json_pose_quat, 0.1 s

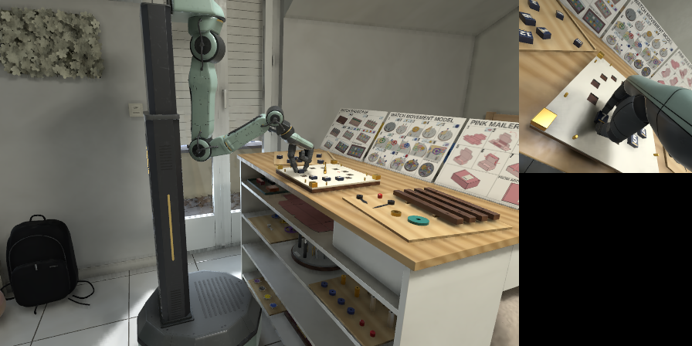R 440 -138 45, 2 -6 -100, 100 -2 2, 11, tips 20 35 148, 21 76 150, 9 54 76, -13 52 67. Base. Camera -206 -1314 371, 35 90 -25, 93 -36 0
{"arm": {"position": [0.440, -0.138, 0.045], "rotation": [0.027, 0.713, 0.701, -0.012], "gripper": 0.011, "thumb": [0.020, 0.035, 0.148], "index": [0.021, 0.076, 0.150], "middle": [0.009, 0.054, 0.076], "ring": [-0.013, 0.052, 0.067]}, "base": [0.000, 0.000, 0.000]}

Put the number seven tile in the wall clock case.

{"arm": {"position": [0.441, -0.138, 0.043], "rotation": [0.001, 0.713, 0.701, -0.011], "gripper": 0.012, "index": [0.021, 0.077, 0.150]}}
